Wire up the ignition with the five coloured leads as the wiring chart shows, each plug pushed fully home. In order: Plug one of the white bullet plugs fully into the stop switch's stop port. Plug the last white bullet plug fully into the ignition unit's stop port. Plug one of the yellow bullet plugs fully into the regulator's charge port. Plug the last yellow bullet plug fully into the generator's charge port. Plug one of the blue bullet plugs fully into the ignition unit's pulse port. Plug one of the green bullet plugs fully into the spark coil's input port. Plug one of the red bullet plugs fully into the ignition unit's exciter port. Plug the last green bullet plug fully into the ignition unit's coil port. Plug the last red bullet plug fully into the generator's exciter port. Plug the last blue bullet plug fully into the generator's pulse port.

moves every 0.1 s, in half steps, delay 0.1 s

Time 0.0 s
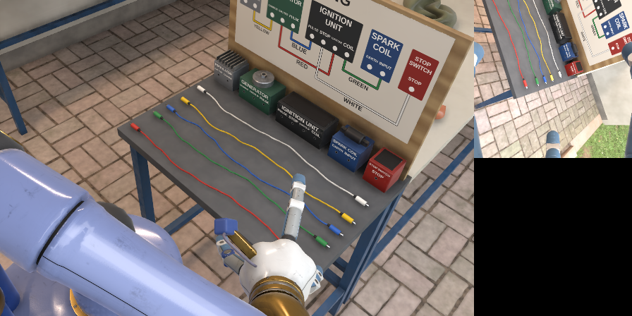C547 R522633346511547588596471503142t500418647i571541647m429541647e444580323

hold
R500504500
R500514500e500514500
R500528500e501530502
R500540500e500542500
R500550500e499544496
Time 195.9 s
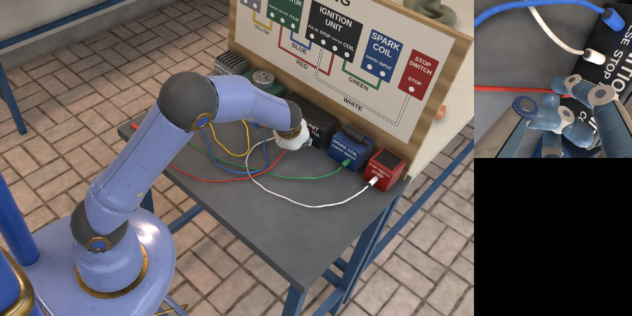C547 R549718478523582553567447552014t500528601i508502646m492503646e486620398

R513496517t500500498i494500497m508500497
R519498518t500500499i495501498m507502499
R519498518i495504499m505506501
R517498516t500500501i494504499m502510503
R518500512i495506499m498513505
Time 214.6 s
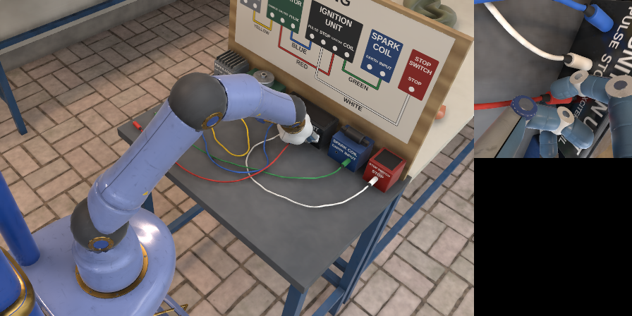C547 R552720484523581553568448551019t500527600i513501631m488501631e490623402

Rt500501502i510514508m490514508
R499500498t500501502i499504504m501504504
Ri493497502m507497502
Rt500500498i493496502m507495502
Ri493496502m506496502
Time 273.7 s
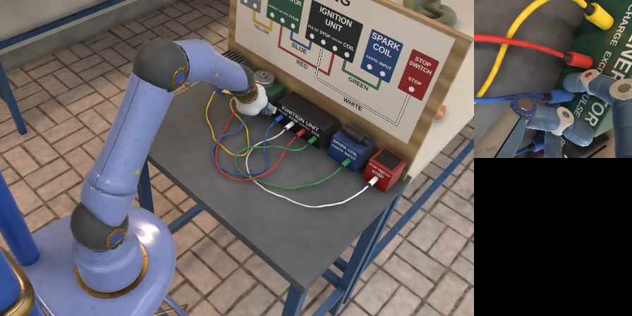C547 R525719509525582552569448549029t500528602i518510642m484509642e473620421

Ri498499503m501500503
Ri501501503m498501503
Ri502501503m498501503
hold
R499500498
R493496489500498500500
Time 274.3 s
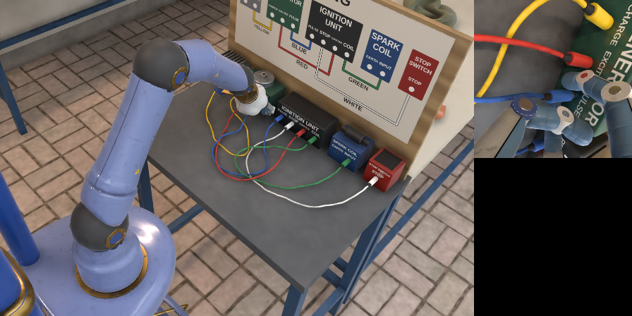C547 R525719509525582552569448549029t500528602i517510647m483510647e473620421

R485494481502496499500
R482492478502494499500
R484490479
R491492488499498498500
hold
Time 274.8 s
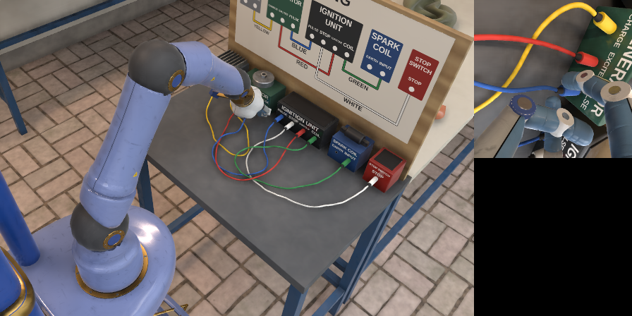C547 R521717504524581554567446551029t500528602i517510647m483510647e471617415

hold
hold
Ri492496500m508495500
hold
hold
Ri496498499
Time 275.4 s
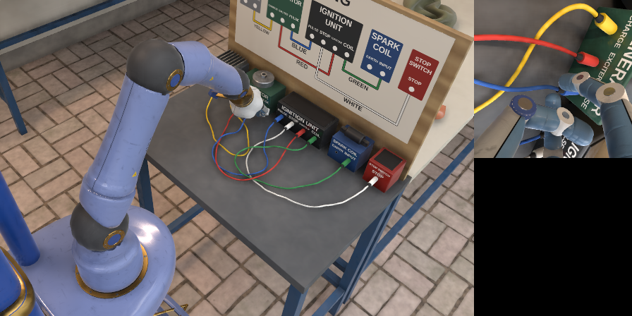C547 R521717504524581554567446551021t500528602i512507647m488507647e471617416

Ri497498499m502499499
Ri496497499m503499499
Rt500500499i494496498m505499498
Ri493496498m506498498
Rt500500499i493496497m507498497
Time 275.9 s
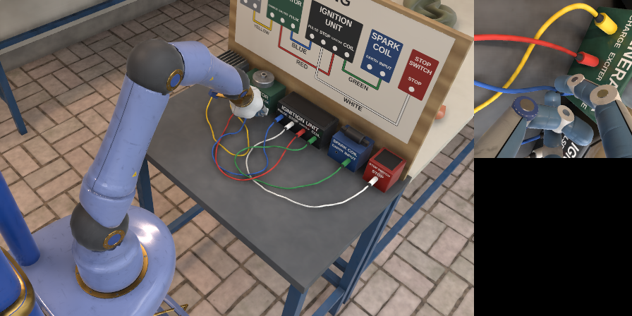C547 R521717504524581554567446551017t500528602i509505647m490505647e471617416

Ri493497496m508499496
Ri493498495m509500495
hold
R502500501
R508498508
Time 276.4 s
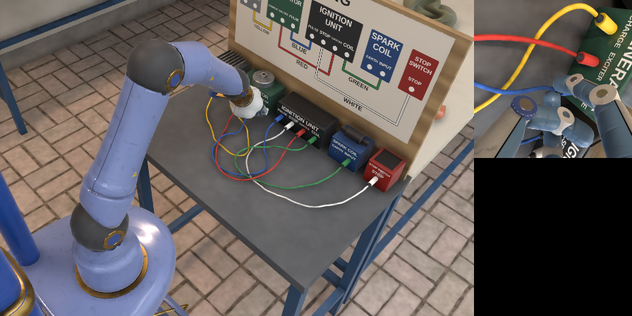C547 R521717504524581554567446551016t500528601i509504646m491504646e471617416

R517498516
R517498518t500500499i499503501m500502502
R517498516i498509503m500507504
R514498513i498514504m502512504
R514498513i500516504m500516504
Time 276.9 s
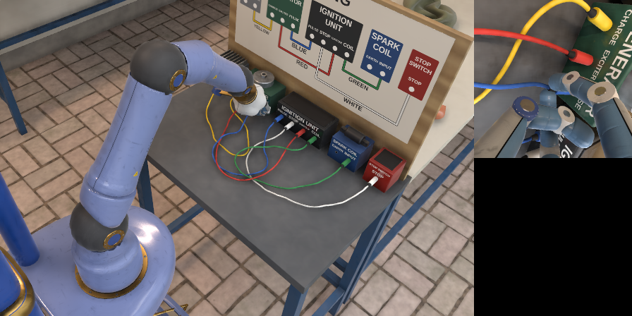C547 R523717507523581553567447552016t500528600i510498645m491499646e473619418

Rt500500501i501517504m499517504
R513500511i503518504m497518504
hold
R513500511502500499500
Rt500500501i500513502m505493496
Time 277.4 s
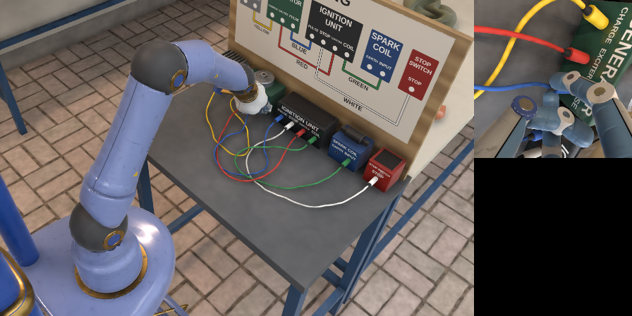C547 R524716508523581554567447552022t500528601i512503648m488510650e473619418

Rt500500499i499503500m504487495
R500502500i498504499m504485494
R497502497m506487493
R495502495i498505500m508491494
R492500494m509497496
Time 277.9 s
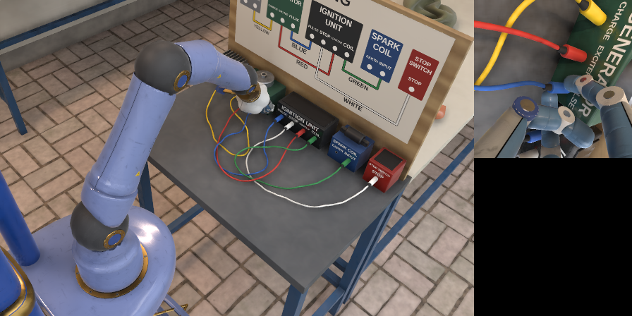C547 R525717508523581554567446551023t500528600i514515650m490500645e474620418

R490500492t500500501i498503499m508505499
Ri498503499m506512502
Rt500500502i498502499m501515504
Ri498502499m498517505
Ri498503500m494520506
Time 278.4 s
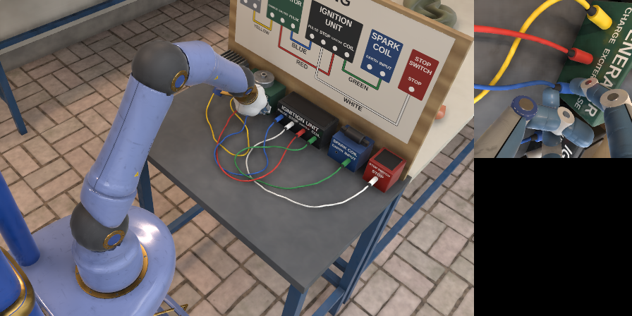C547 R523717507523581554567447551024t500528601i514522650m495501645e473619417

Rt500500498i505491499m493513503
Ri508488499m495509500
Ri506487498m493505499
Ri500493497m491499499
Ri498498498m494498500
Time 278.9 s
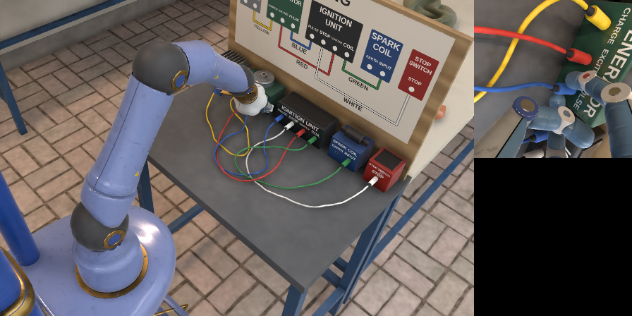C547 R524717507523581554567447551029t500528600i519512649m488512647e473619417

Rt500500501i498500499m498498500
hold
Rt500500502m501499500
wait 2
R497478495t500477520i507505487m493504487
R491456488t500450528i509506488m491505488
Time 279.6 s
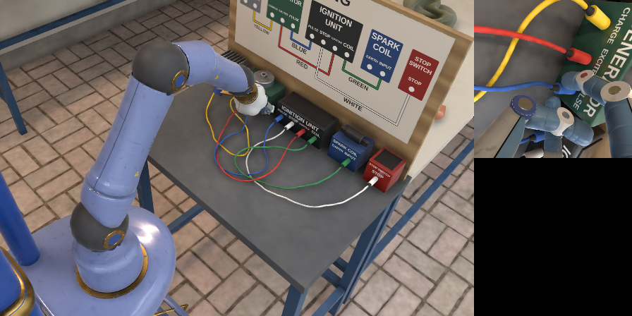C547 R524717507523581554567447551028t500527604i517509646m483510646e473619417

R483438473497500495500t500453523i508505490m492505490
R476430457492500492500t500470509i504502496m496502496
R471432435489502490500t500486504
R469440419489502488500m500500499
R467448413489500488500t500496502
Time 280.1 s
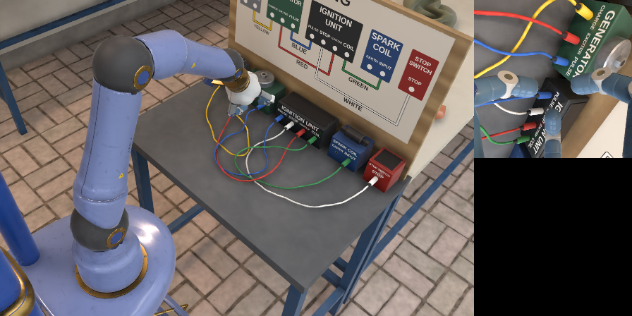C547 R518700496529582550564445554039t500474632i524514633m476514633e460611408

R465450414489500488500
R468452417489502490500
R470454423489502490500
R476464438492502492500
R485476456494500493500
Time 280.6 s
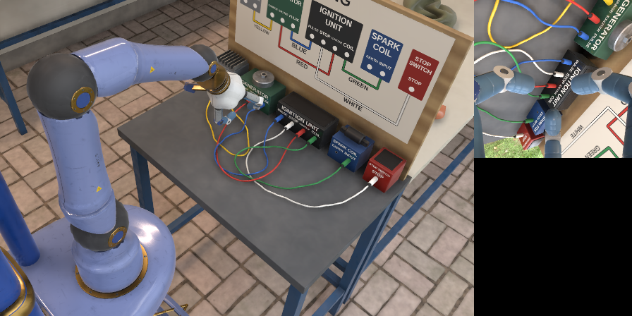C547 R510686472539582543557442558040t500471633i524514633m476514633e440607384

R494488477495500497500
R498496492
hold
hold
hold
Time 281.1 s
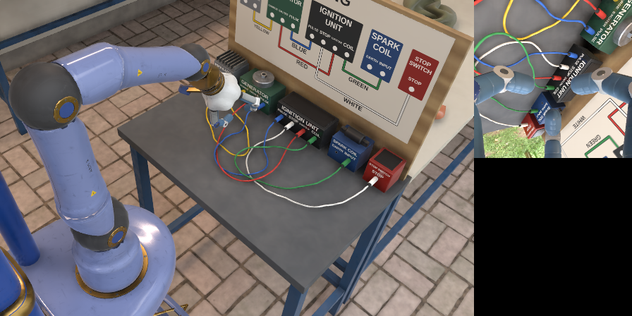C547 R509685469540582541557443559040t500471633i524514633m476514633e438607382

hold
hold
hold
hold
hold
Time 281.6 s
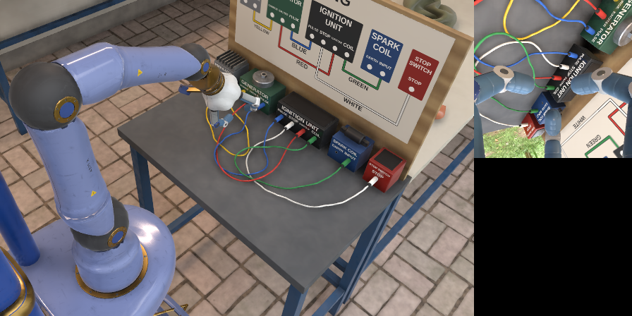C547 R509685469540582541557443559040t500471633i524514633m476514633e438607382

done
